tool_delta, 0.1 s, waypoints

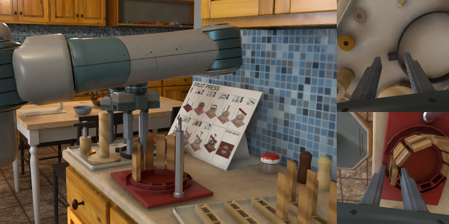R -89 314 1118, 0 100 0, 89 0 46, 30. L -191 390 1510, 0 100 0, 97 0 -24, 46. Base. Camera 443, 0 18 98, 100 -1 0

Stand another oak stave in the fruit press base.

R500500500500500500500 L500501500500500500499 B500501500
